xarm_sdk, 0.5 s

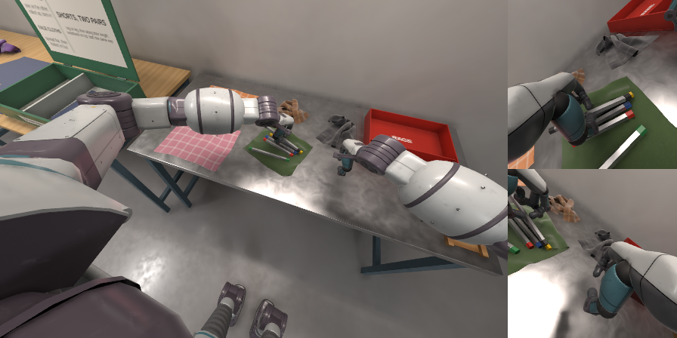R 667 -122 68, 0 0 -100, 99 13 0, 15, tips 24 33 134, 26 83 135, 9 54 93. L 728 144 38, 0 -1 -100, -97 24 0, 0, tips 24 -46 133, 27 -76 135, 9 -56 79. Base. Head 24 57. Camera 156 29 671, 49 22 -84, 41 -91 0
right.set_servo_cartesian([666.8, -121.9, 68.2, 179.8, 0.0, 97.5])
right.set_gripper_position(108)
right.move_thumb(23.6, 33.0, 133.6)
right.move_index(25.8, 83.0, 134.8)
right.move_middle(8.5, 54.0, 92.6)
left.set_servo_cartesian([728.4, 143.8, 38.3, 179.8, -0.5, -104.0])
left.set_gripper_position(0)
left.move_thumb(24.4, -46.5, 132.7)
left.move_index(26.7, -75.7, 134.7)
left.move_middle(8.7, -55.9, 79.0)
base.move(0.0, 0.0, 0.0)
head.move(24.1, 57.4)

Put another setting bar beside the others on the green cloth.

right.set_servo_cartesian([666.7, -121.9, 68.5, 179.7, 0.1, 97.4])
right.set_gripper_position(109)
right.move_thumb(23.7, 33.0, 133.6)
right.move_middle(8.5, 54.1, 92.6)
left.set_servo_cartesian([727.8, 143.2, 20.7, 179.8, -0.5, -104.0])
left.move_thumb(24.7, -51.3, 130.5)
left.move_index(27.5, -71.6, 132.9)
left.move_middle(8.7, -55.8, 79.4)
head.move(24.0, 57.3)
